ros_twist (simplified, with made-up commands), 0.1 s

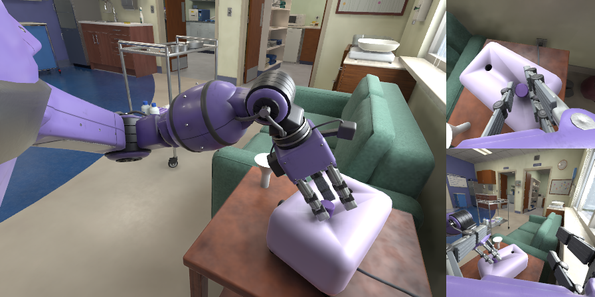R 535 -253 422, 71 70 -7, 69 -71 -15, 128. L 579 -33 172, 38 -44 -81, -76 -65 1, 27. Camera 164 -116 486, 64 58 -49, 68 -73 3

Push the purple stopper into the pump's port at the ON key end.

right_twist: {linear: {x: 0.000, y: 0.000, z: 0.000}, angular: {x: 0.00, y: 0.00, z: 0.00}}
right_gripper: {position: 0.128}
left_twist: {linear: {x: 0.000, y: 0.000, z: 0.000}, angular: {x: 0.00, y: 0.00, z: 0.00}}
left_gripper: {position: 0.052}
